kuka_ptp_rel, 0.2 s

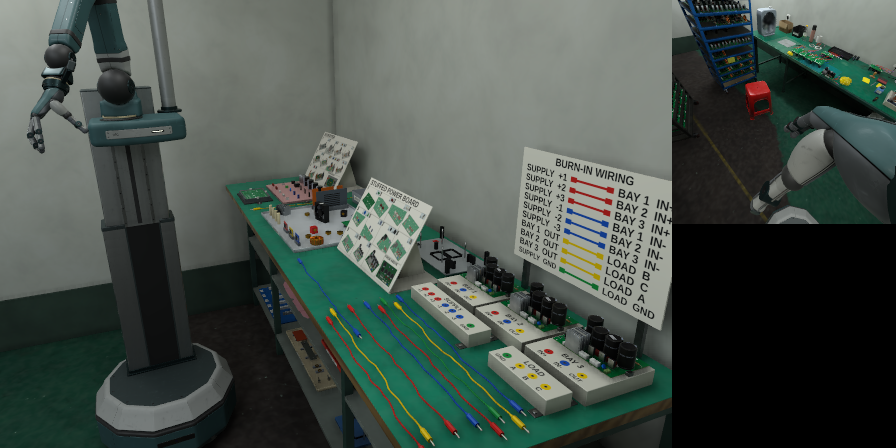R joints 29 -3 142 9 56, 428 -158 1324, 35 37 -86, 30 -91 -27, 96, tips 15 -12 123, 21 106 124, 4 106 125. Torso joints 946. Base. Camera 1955 -26 1527, -87 37 -33, 40 91 -3

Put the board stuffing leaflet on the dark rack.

PTP_REL {A1 -0.15, A2 0.32, A3 -0.26, A4 0.00, A5 0.10}
SET_base({forward 3.4, left 0.0, turn_left 0.07})
